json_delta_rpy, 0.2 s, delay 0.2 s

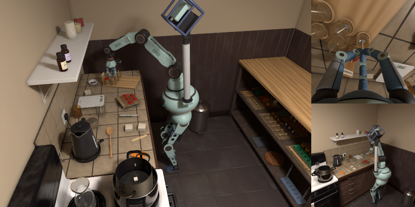R 535 -235 1031, 0 0 -100, 22 98 0, 0, tips 0 -8 146, 6 4 146, -8 4 147. Base. Camera 328 1704 2034, -8 -81 -57, -99 11 -2

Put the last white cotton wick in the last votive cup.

{"arm": {"position": {"x": 0.1, "y": 0.0, "z": -8.4}}}
